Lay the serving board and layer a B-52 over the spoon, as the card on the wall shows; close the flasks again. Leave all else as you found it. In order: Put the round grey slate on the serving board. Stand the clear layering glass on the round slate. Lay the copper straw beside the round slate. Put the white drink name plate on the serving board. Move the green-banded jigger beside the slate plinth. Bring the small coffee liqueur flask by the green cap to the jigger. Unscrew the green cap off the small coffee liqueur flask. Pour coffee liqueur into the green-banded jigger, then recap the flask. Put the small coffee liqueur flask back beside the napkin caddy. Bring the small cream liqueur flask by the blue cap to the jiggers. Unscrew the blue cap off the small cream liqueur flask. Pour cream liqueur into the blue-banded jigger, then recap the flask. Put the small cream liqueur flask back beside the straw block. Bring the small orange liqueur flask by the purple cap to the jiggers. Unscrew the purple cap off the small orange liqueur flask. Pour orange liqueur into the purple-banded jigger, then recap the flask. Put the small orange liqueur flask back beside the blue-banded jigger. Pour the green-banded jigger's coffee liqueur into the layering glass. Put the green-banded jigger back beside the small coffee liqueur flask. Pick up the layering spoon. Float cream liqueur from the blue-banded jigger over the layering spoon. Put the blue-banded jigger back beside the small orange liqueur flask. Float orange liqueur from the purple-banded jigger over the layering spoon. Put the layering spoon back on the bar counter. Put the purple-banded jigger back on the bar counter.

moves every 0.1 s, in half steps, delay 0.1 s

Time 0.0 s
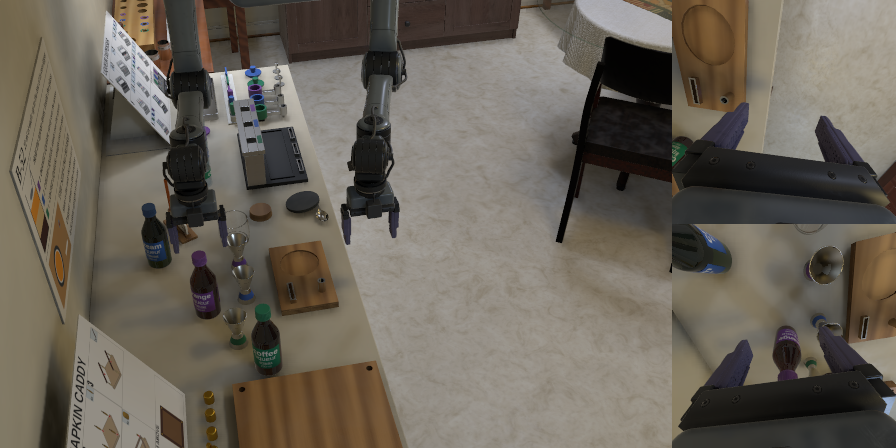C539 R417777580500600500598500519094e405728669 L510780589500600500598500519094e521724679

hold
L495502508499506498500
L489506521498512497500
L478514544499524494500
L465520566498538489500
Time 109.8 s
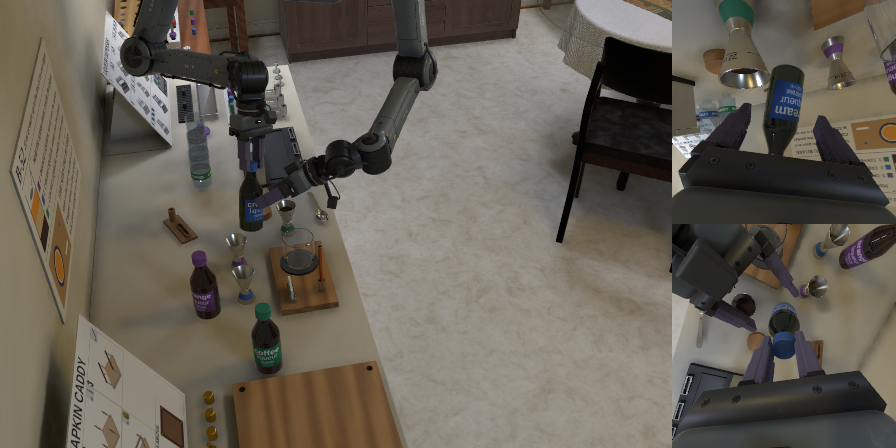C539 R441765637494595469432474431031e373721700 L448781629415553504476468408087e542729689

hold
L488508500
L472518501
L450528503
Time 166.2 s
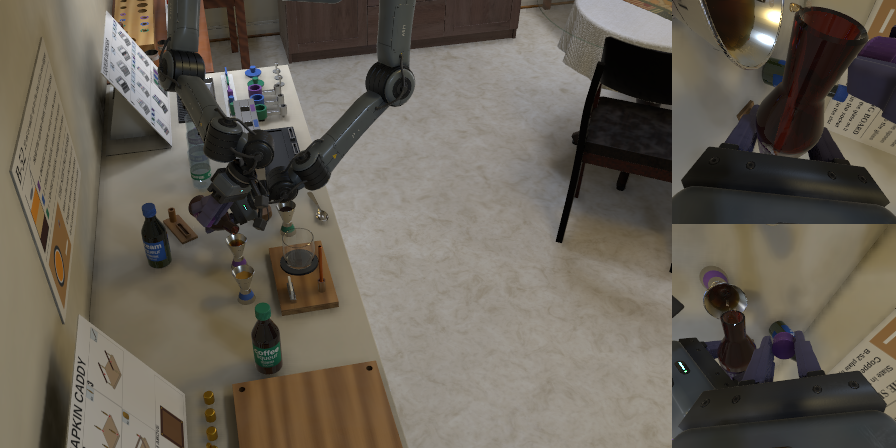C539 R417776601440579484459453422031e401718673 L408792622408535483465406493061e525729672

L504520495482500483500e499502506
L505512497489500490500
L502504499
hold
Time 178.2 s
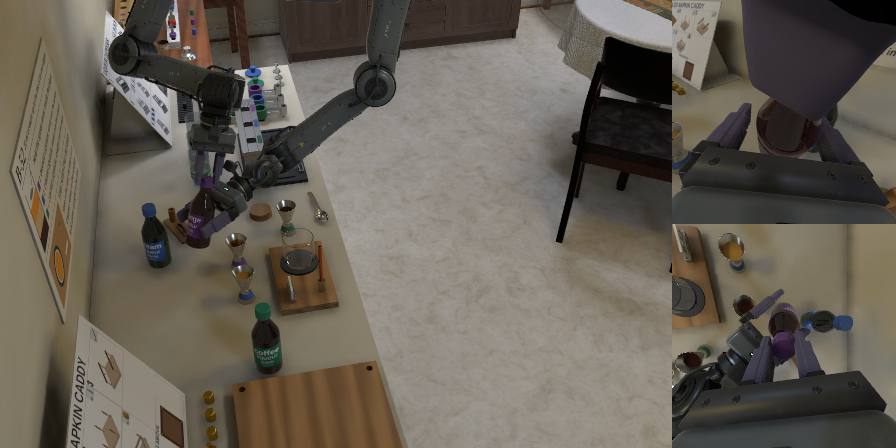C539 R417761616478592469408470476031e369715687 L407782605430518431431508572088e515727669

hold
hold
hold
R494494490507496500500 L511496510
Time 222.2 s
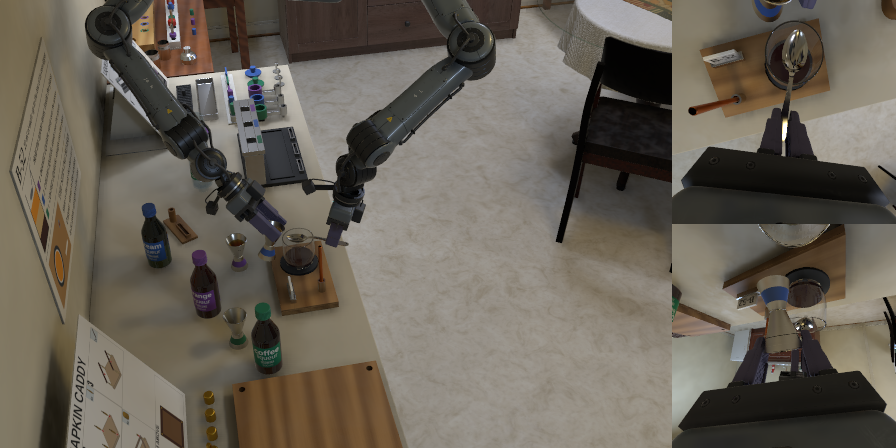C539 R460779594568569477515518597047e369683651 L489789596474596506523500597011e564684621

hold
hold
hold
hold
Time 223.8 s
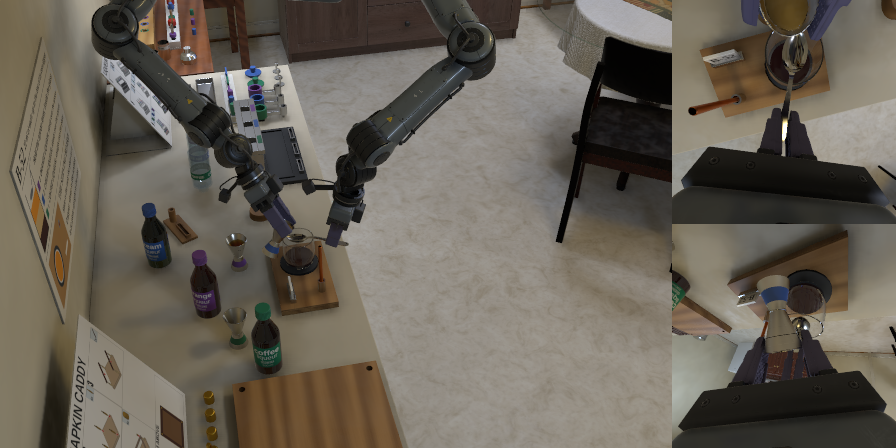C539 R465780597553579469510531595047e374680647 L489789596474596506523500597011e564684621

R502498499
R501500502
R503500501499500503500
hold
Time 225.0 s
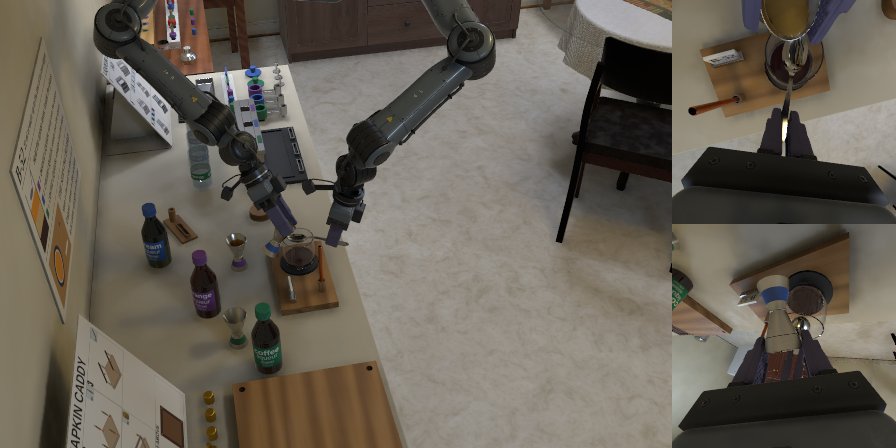C539 R465780597549581467508533594047e376679646 L489789596474596506523500597011e563684621

R500500500498500501500
R500502500499500503500
hold
R500500500498500501500
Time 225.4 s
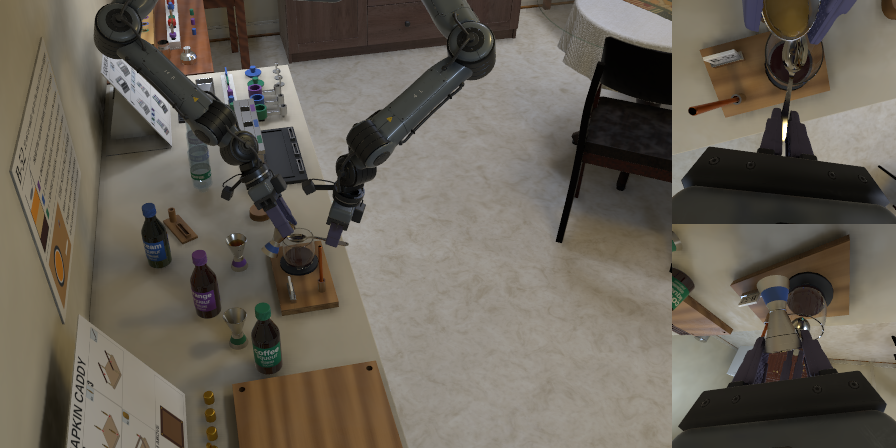C539 R465781597548581467508534594047e376679646 L489789596474596506523500597011e563684621

R500500500498500501500
R500500500499500503500
hold
R500500500499500503500
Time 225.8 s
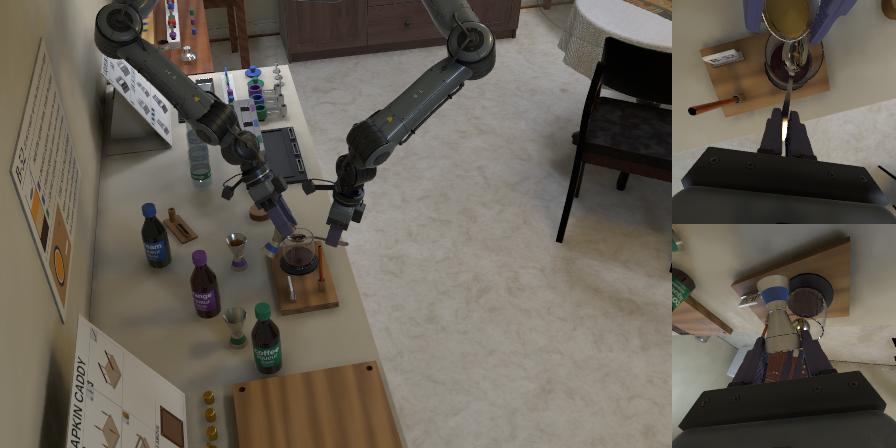C539 R465781597547582466507535594047e376679646 L489789596474596506523500597011e563684621

hold
R502500499498500501500
R500500500498500501500
R500502500499500503500
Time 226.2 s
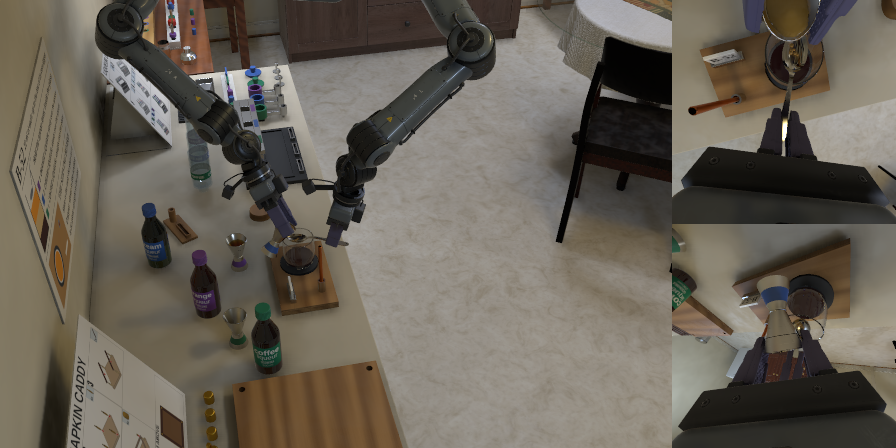C539 R465781596546582465507536593047e377679645 L489789596474596506523500597011e563684621

hold
R500500500498500501500
R500500500498500501500
R500500500499500503500
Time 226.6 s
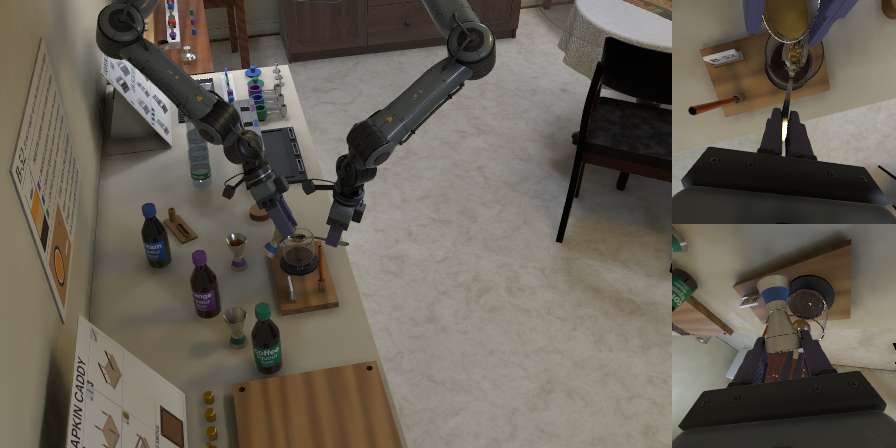C539 R465781597544582465506536593047e377679645 L489789596474596506523500597011e563684621

R500500500
R500500500499500503500
hold
R500500500498500501500
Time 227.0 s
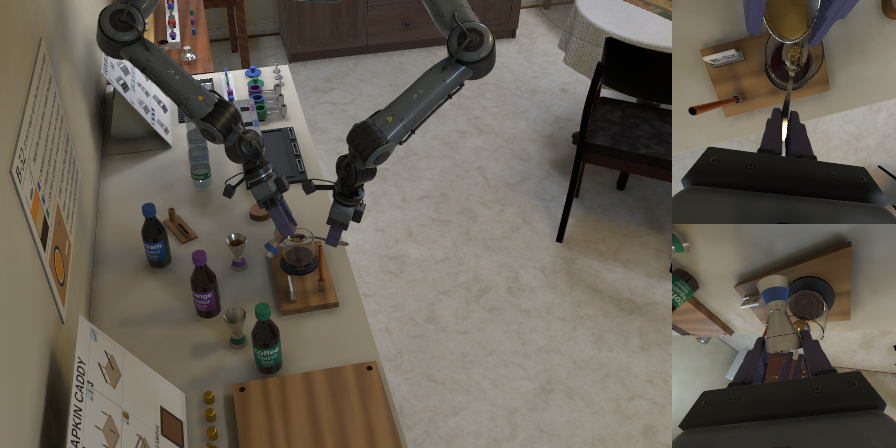C539 R465781597543583464506537593047e378679645 L489789596474596506523500597011e563684621

R500500500498500501500
R498502501499500503500
hold
R500500500498500501500
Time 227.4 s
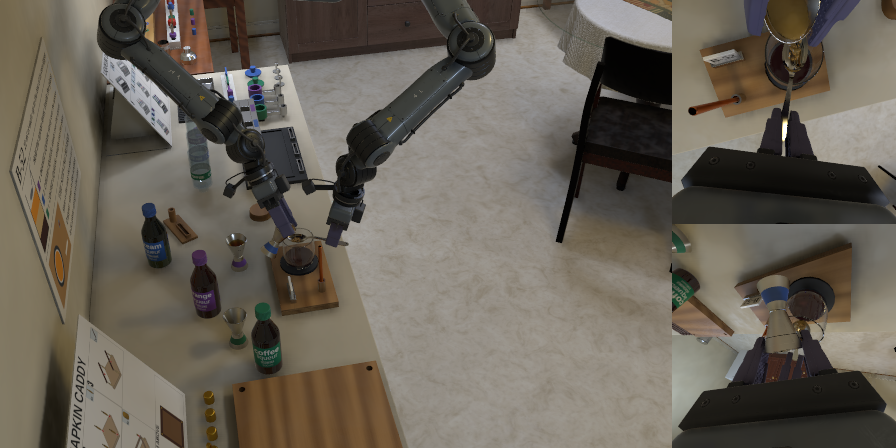C539 R465781597542583464505538593047e378679645 L489789596474596506523500597011e563684621

R500500500498500501500
R500500500499500503500
hold
R502500499499500503500
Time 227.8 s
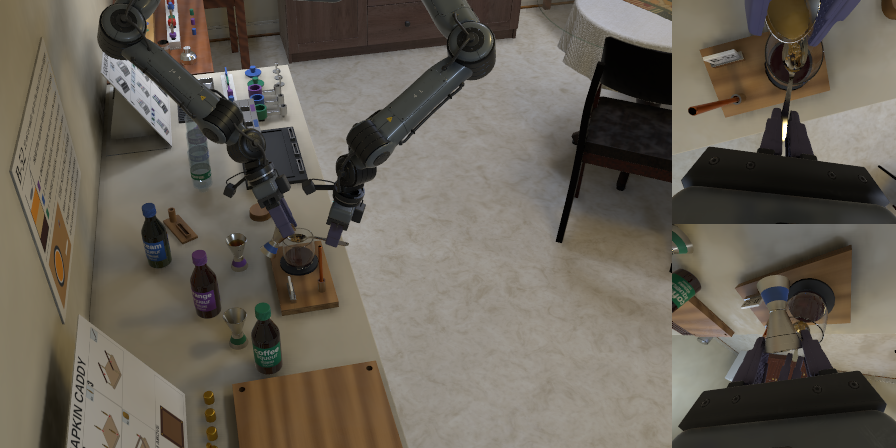C539 R465781597541584463505538592047e379679645 L489789596474596506523500597011e563684621

R500500500
R500500500498500501500
R500500500498500501500
R501500502499500503500
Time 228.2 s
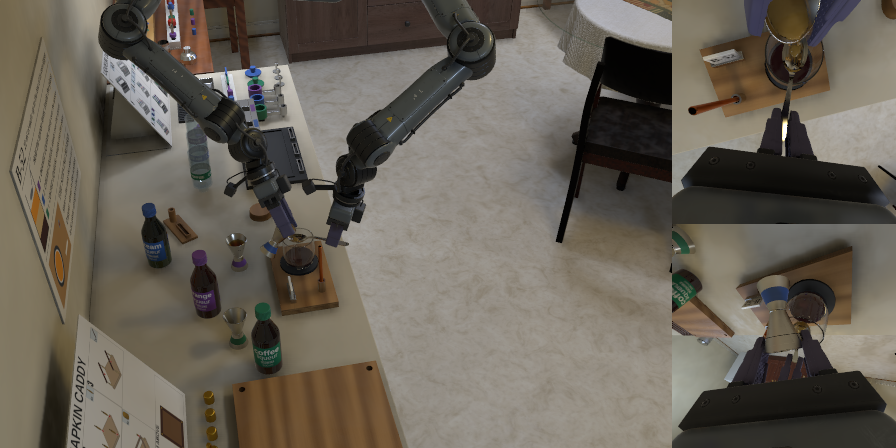C539 R465782597540584462504539592047e379679644 L489789596474596506523500597011e563684621

hold
hold
R499500498498500501500
hold
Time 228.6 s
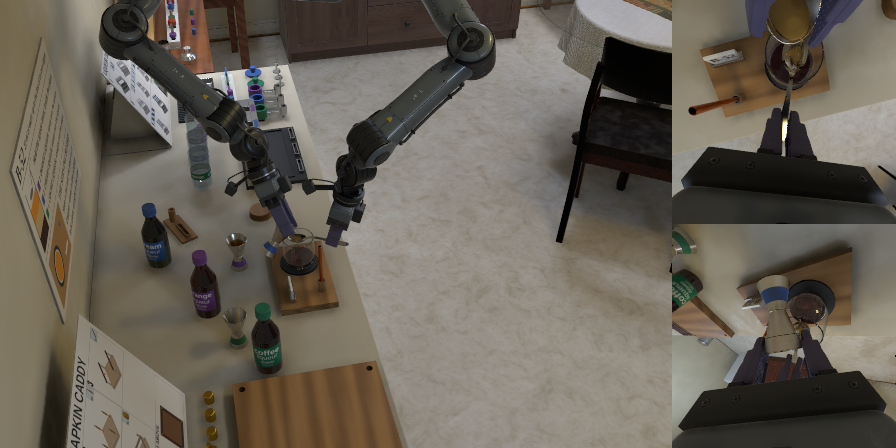C539 R465782597539584462504540592047e379679644 L489789596474596506523500597011e563684621

R500502500499500503500
R500502500499500503500
R500500500499500503500
R498500501
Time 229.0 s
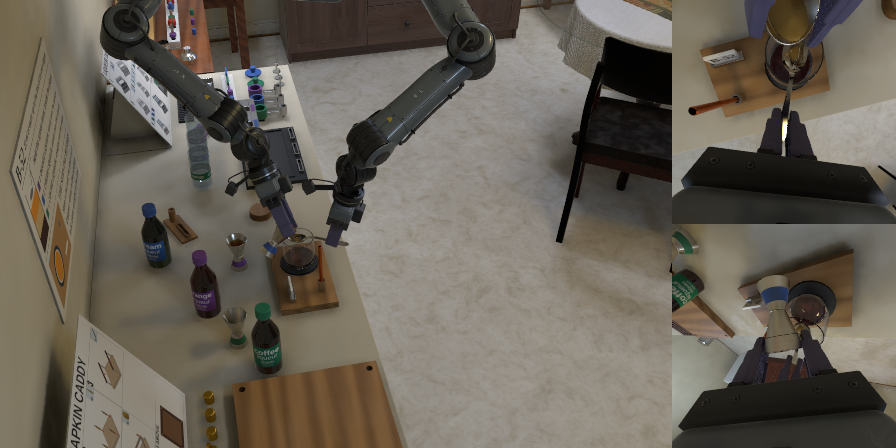C539 R465782597537584461503540591047e380679644 L489789596474596506523500597011e563684621

R500500500498500501500
R500500500499500503500
R501500502499500503500
R500500500
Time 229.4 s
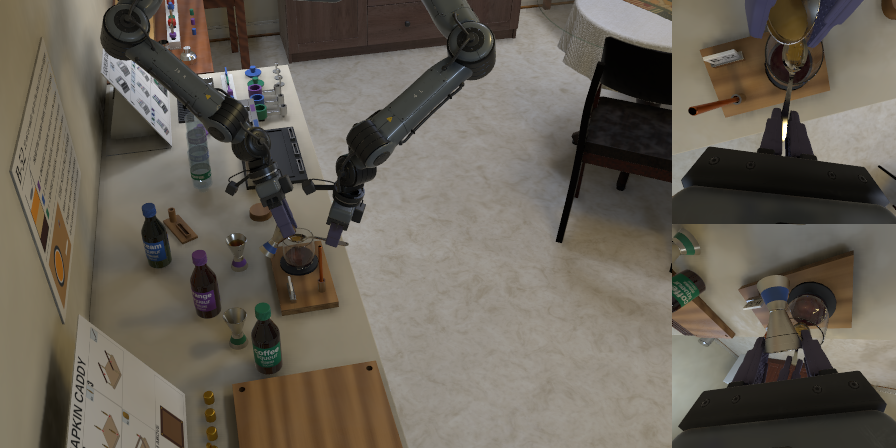C539 R465782597536585461502541591047e381679644 L489789596474596506523500597011e563684621

R498502501498500501500
R500500500499500503500
R500500500499500503500
hold
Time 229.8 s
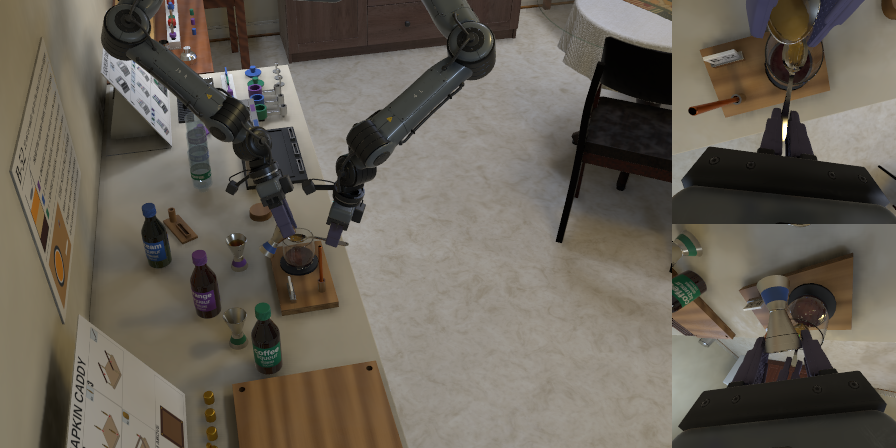C539 R465782597535585460502542591047e381679644 L489789596474596506523500597011e563684621

hold
hold
hold
hold
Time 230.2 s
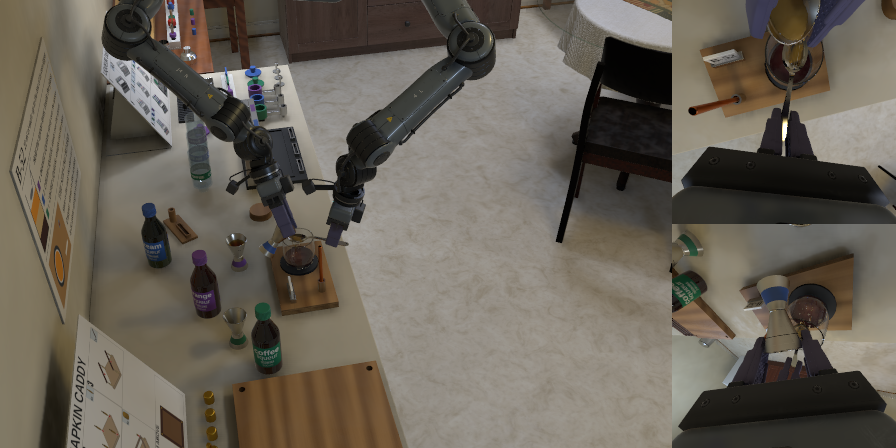C539 R465782597534585460502542591047e381679644 L489789596474596506523500597011e563684621

hold
R502500499498500501500
R502500499499500503500
R501500502499500503500
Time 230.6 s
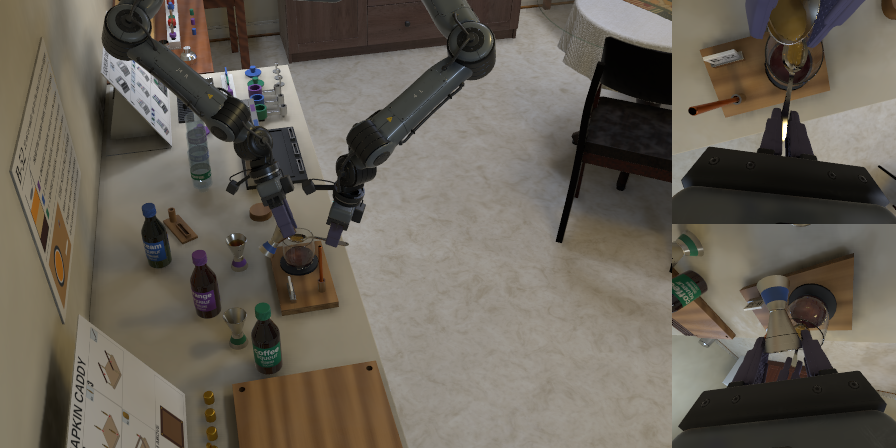C539 R465782597534585460502542591047e382679643 L489789596474596506523500597011e563684621

hold
R500500500499500503500
R500500500
R500500500498500501500
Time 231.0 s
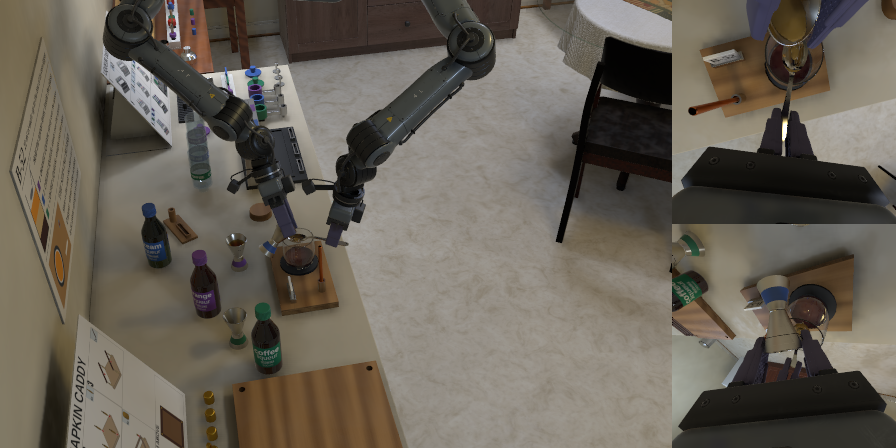C539 R466782597532585459501543590047e382679643 L489789596474596506523500597011e563684621

R498500501498500501500
R498500501499500503500
hold
hold
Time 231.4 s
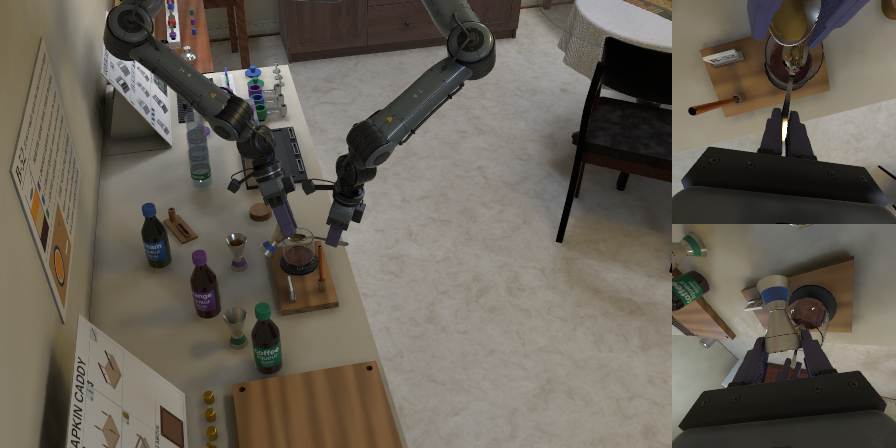C539 R465782597531585459500543590047e383679643 L489789596474596506523500597011e563684621

R500502500498500501500
Re507498496
R500500500499500503500
hold
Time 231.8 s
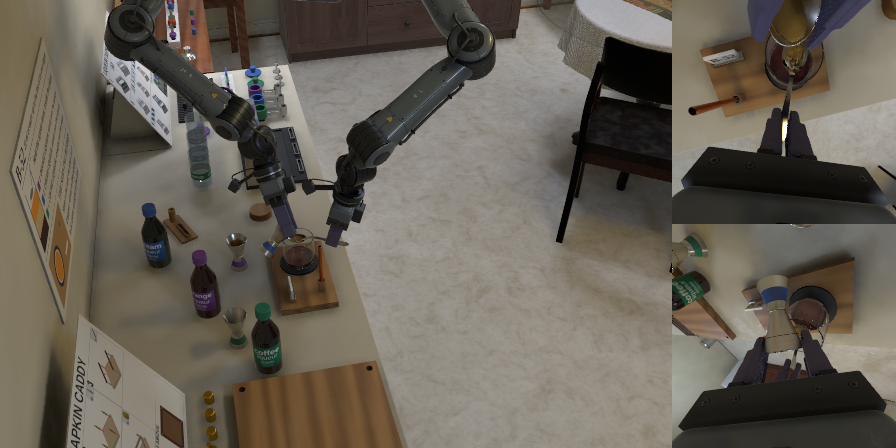C539 R465783597531585458500544590047e383679642 L489789596474596506523500597011e563684621

R502500499499500503500
hold
R500500500498500501500
hold
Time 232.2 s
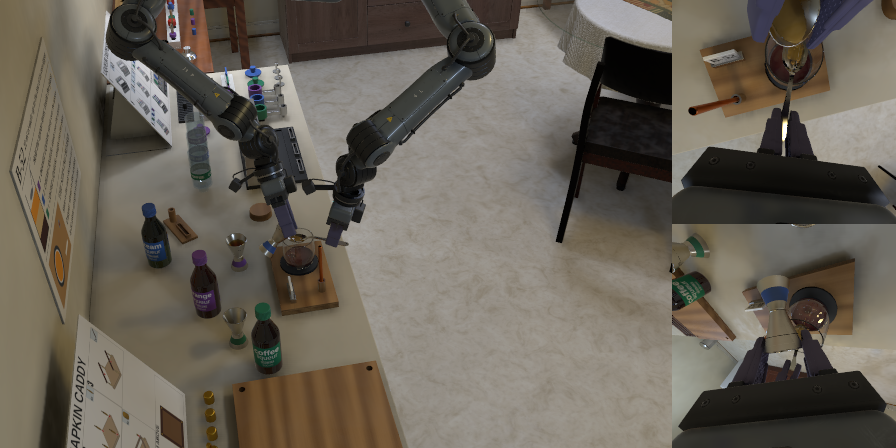C539 R465783597529586458499545590047e384679642 L489789596474596506523500597011e563684621

R500500500499500503500
hold
hold
R498500501498500501500
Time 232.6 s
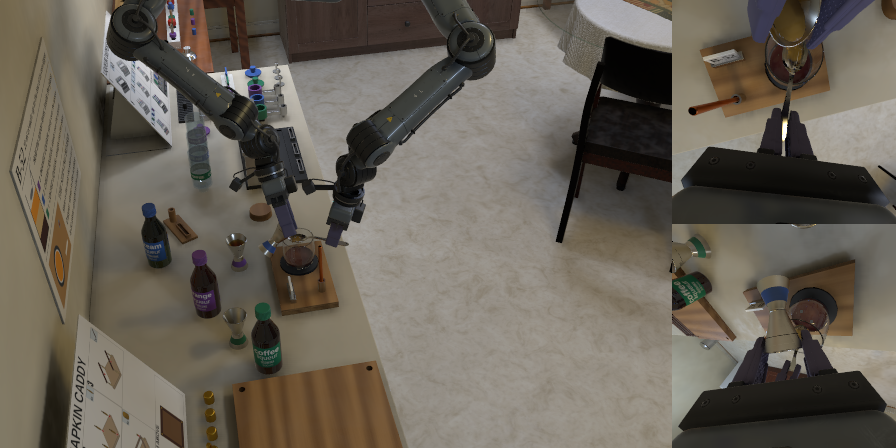C539 R466783597528586457499545589047e385679642 L489789596474596506523500597011e563684621

hold
R500500500499500503500
hold
hold
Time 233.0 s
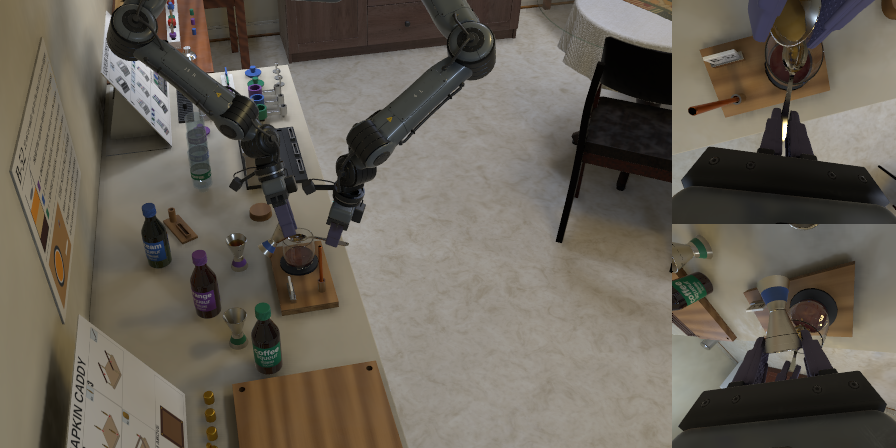C539 R465783597527586457498546589047e385679642 L489789596474596506523500597011e563684621

R500502500499500503500
hold
R500500500498500501500
R498500501498500501500
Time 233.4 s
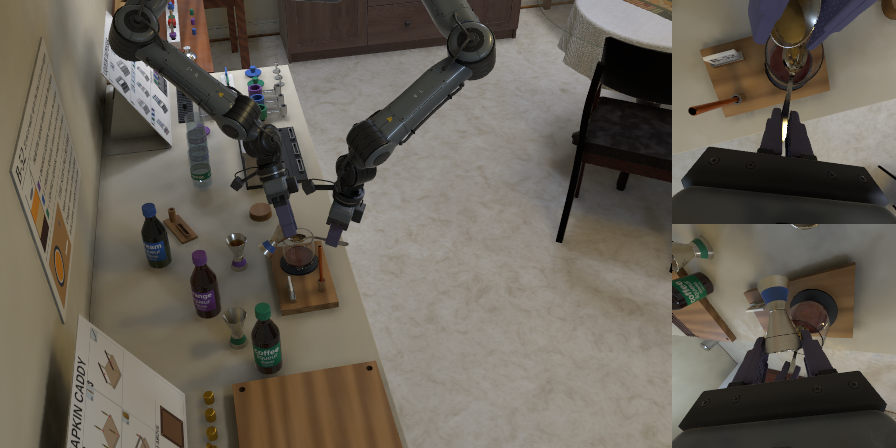C539 R466783597526586456497546589047e386679642 L489789596474596506523500597011e563684621

hold
R500500500499500503500
hold
R502500499
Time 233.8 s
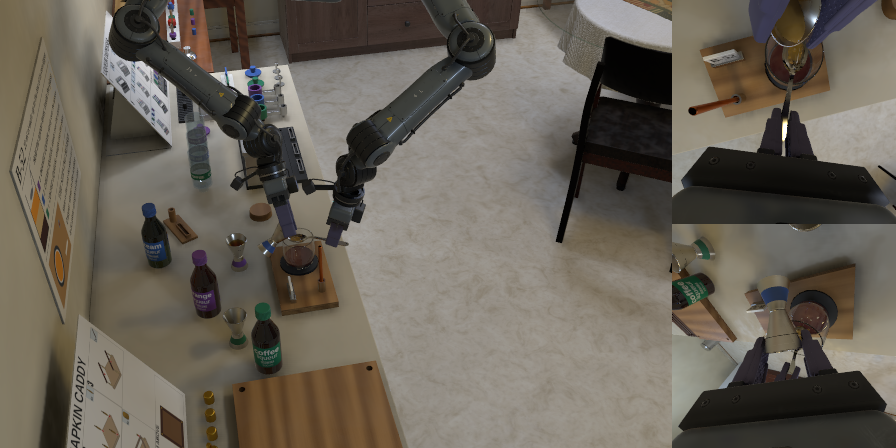C539 R465783597525586455497547588047e386679642 L489789596474596506523500597011e563684621

R500500500498500501500
hold
R500500500499500503500
R500500500499500503500
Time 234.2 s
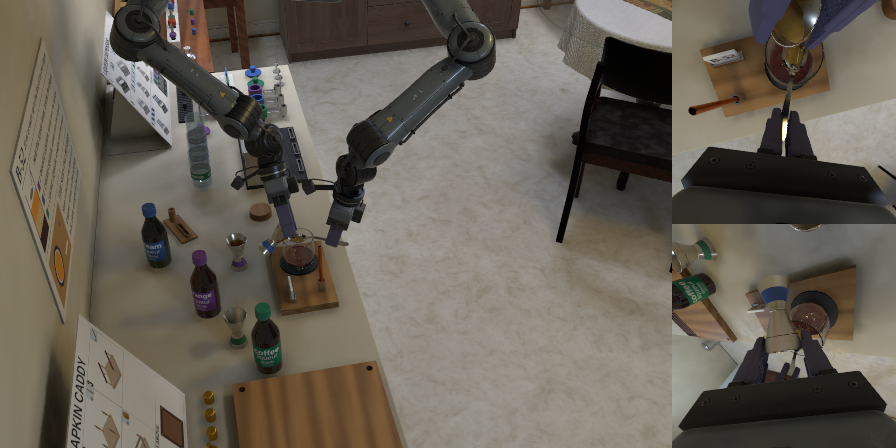C539 R465783597524586455496547588047e387679641 L489789596474596506523500597011e563684621

hold
R501500502499500503500
hold
hold
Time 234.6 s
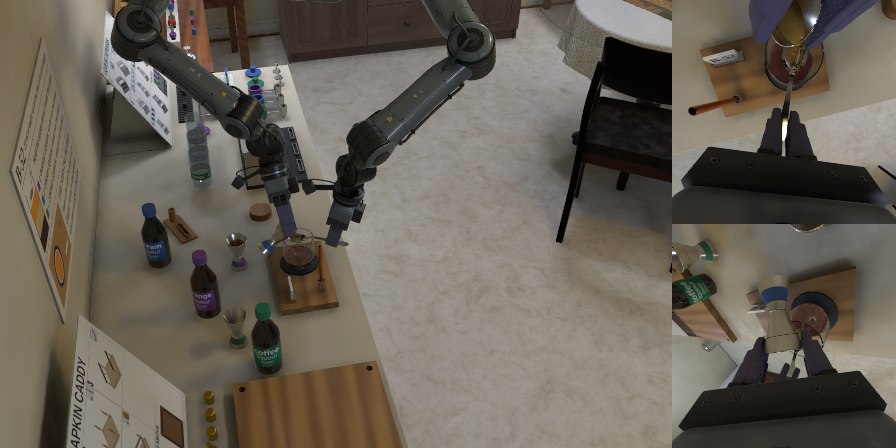C539 R466783597522586454495548588047e387679641 L489789596474596506523500597011e563684621

R497502499498500501500
hold
R500500500499500503500
hold
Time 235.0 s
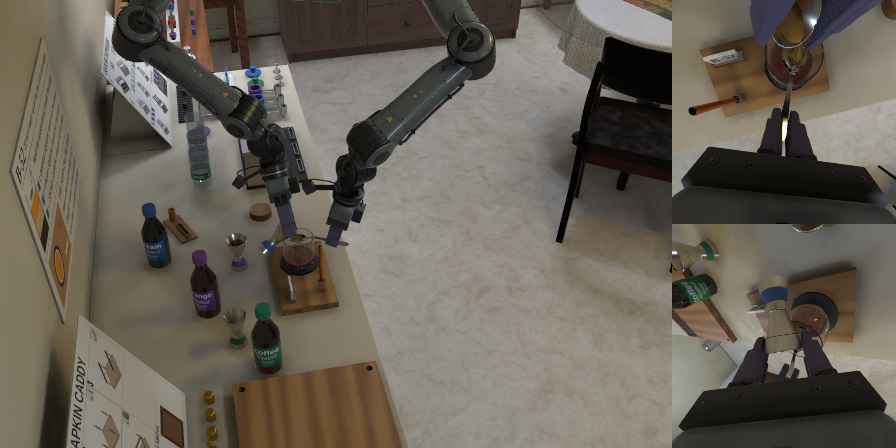C539 R465783597522586454495548587047e388679641 L489789596474596506523500597011e563684621

hold
R500500500498500501500
hold
R501500502499500503500
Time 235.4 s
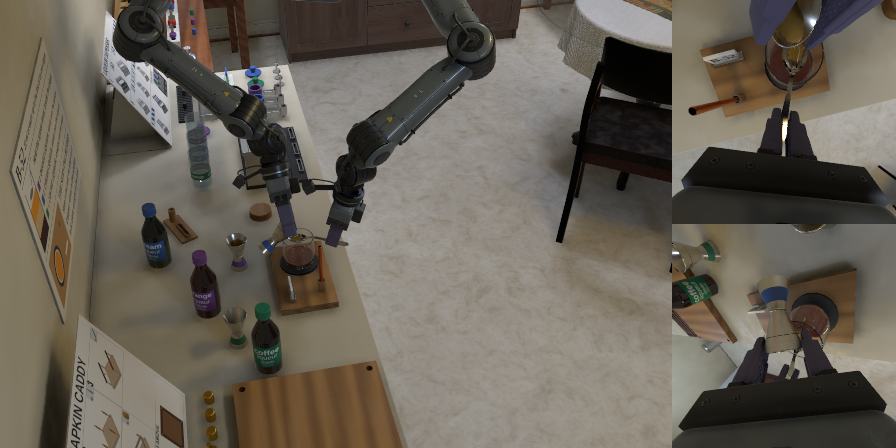C539 R465783597521586453494549587047e388679641 L489789596474596506523500597011e563684621

R500500500
hold
R500502500498500501500
hold
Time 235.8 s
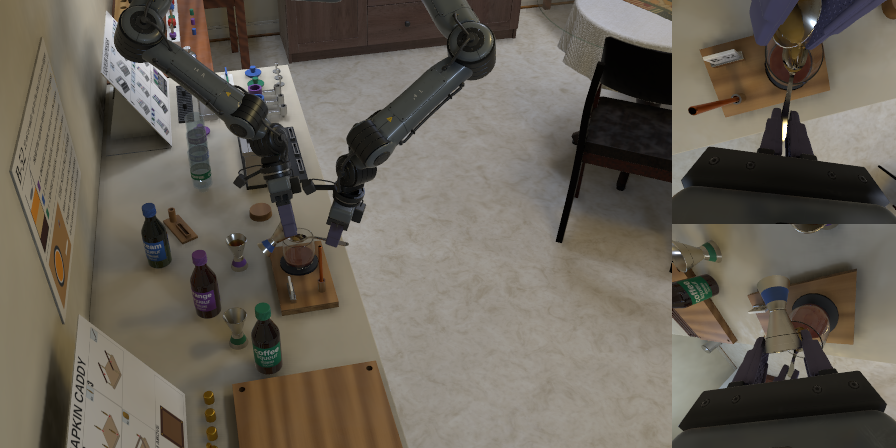C539 R465783597520586453494549587047e389679641 L489789596474596506523500597011e563684621

R500500500499500503500
hold
R500500500499500503500
hold
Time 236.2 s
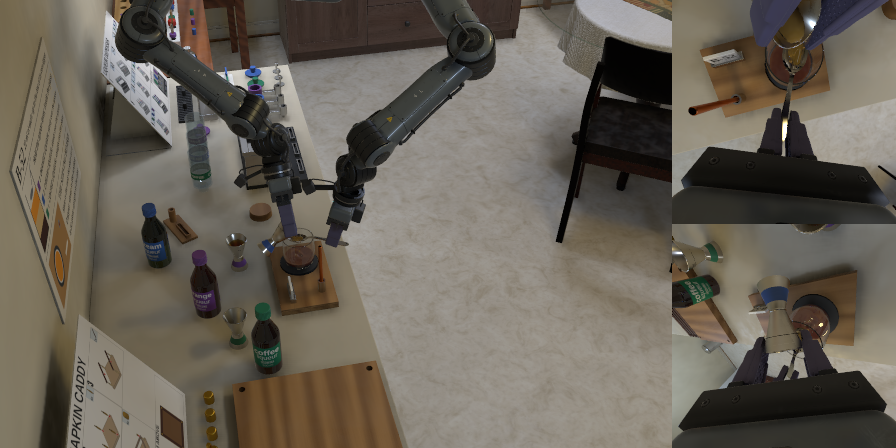C539 R465783597518586452493550587047e390679641 L489789596474596506523500597011e563684621

hold
R500500500498500501500
hold
R501500502499500503500
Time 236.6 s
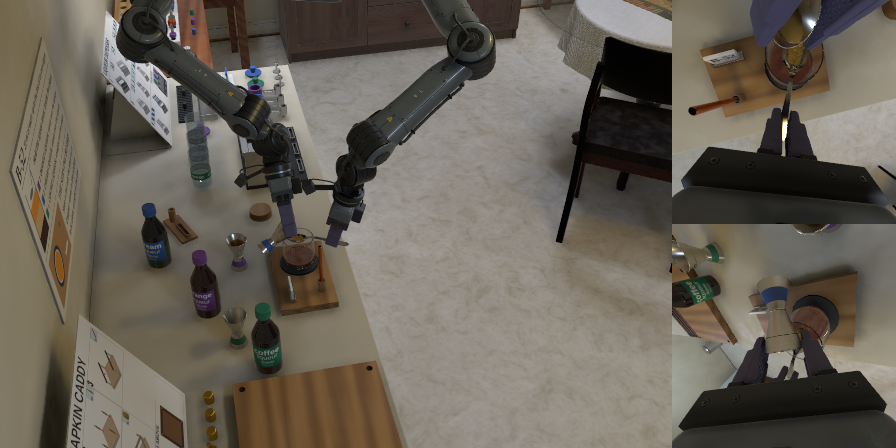C539 R465784597517586452492550586047e390680641 L489789596474596506523500597011e563684621

hold
hold
R500500500498500501500
R500500500499500503500
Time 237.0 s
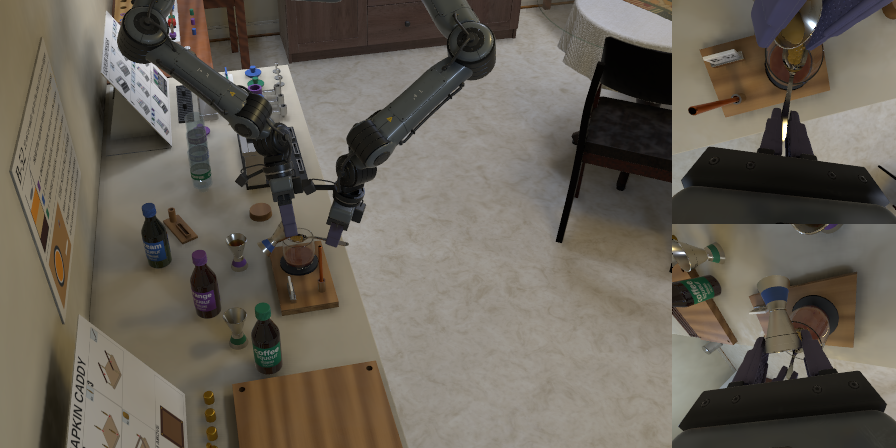C539 R465784597516586451492550586047e391680641 L489789596474596506523500597011e563684621

hold
hold
hold
hold
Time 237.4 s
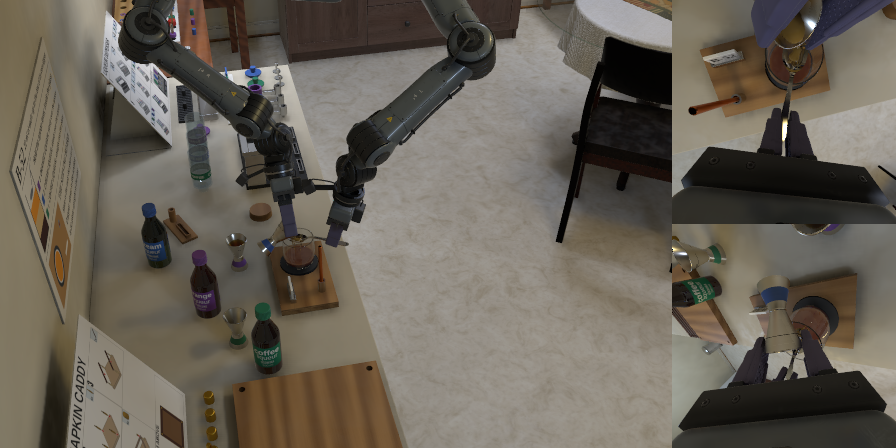C539 R465784597515586451491550586047e391680641 L489789596474596506523500597011e563684621

R499498498498500501500
R501498497
hold
R500500500499500503500
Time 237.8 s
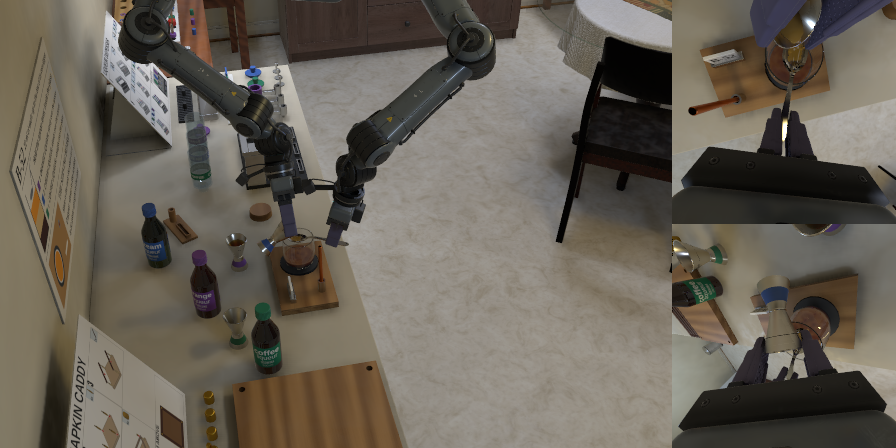C539 R466783597515586451491551586047e391680641 L489789596474596506523500597011e563684621

hold
R500498500498500501500
R500498500498500501500
R500500500499500503500
